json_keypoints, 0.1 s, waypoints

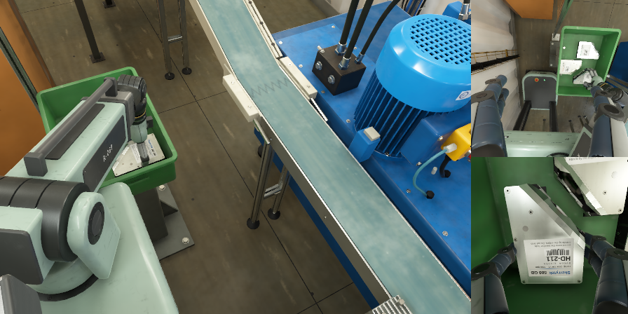R 408 -362 649, -3 10 -99, 100 0 -4, 95, tips 0 -57 146, 12 55 147, -12 56 147. L 532 -97 1065, 0 0 -100, 0 -100 0, 126, tips 0 75 145, 12 -74 147, -12 -74 147. Camera -241 -299 1523, 49 -29 -82, -45 -89 5
{"right": {"points": [412.0, -374.0, 767.8, 350.3, -361.4, 650.6, 465.4, -361.7, 646.5], "thumb": [0.0, -56.8, 146.1], "index": [11.5, 55.3, 146.9], "middle": [-11.5, 55.5, 146.8]}, "left": {"points": [532.1, -96.7, 1185.1, 532.1, -169.6, 1065.0, 532.1, -23.5, 1065.2], "thumb": [0.0, 75.2, 145.4], "index": [11.5, -74.1, 146.5], "middle": [-11.5, -74.1, 146.5]}}

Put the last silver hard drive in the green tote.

{"right": {"points": [411.6, -373.5, 754.3, 357.0, -360.9, 636.8, 457.8, -361.1, 633.2], "thumb": [0.0, -19.4, 142.3], "index": [11.5, 24.4, 144.9], "middle": [-11.5, 24.6, 145.5]}, "left": {"points": [532.2, -96.8, 1185.0, 532.2, -169.7, 1064.9, 532.2, -23.6, 1065.0]}}
